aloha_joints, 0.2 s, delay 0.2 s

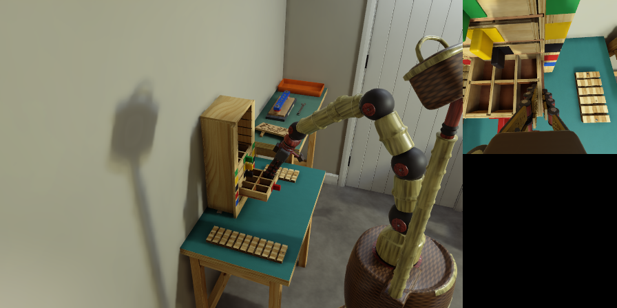R joints 10 12 21 100 27 28 -49, 669 -58 145, 40 14 -91, 29 -96 -2, 8. Torso joints 70. Base. Camera -131 1192 1268, 53 -64 -56, -78 -62 -3
[0.182, 0.206, 0.358, 1.748, 0.467, 0.486, -0.848, 0.06, 0.070, 0.000, 0.000, 0.000]

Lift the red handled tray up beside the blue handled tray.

[0.150, 0.295, 0.328, 1.647, 0.425, 0.516, -0.770, 0.00, 0.070, 0.000, 0.000, 0.000]
